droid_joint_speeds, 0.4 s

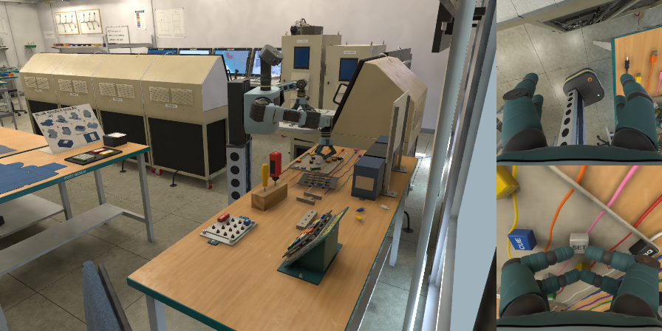R joints 79 -14 -103 67 -100 87 -113, 406 102 15, 6 -19 -98, 96 27 0, 11, tips 19 -14 109, 19 14 108, -19 7 108, -19 -5 109. L joints 99 133 -82 136 -84 105 -27, 202 471 196, 0 0 -100, 86 -50 0, 112, tips 19 66 131, 19 -66 131, -19 -66 131, -19 66 131. Torso joints 654. Base. Camera 467 -1910 703, -25 90 -35, 97 26 -1

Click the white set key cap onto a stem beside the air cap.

[0.17, 0.42, 0.11, 0.49, 0.10, 0.13, 0.26, 1.00, 0.000, 0.002, -0.001, 0.000, -0.006, -0.003, 0.000, -0.005, -0.002, 0.000, 0.006, -0.002, 0.00, 0.00, 0.00, 0.00, 0.00, 0.00, 0.01, 0.00, 0.000, 0.000, 0.000, 0.000, 0.000, 0.000, 0.000, 0.000, 0.000, 0.000, 0.000, 0.000, 0.000, 0.000, 0.000, 0.000]
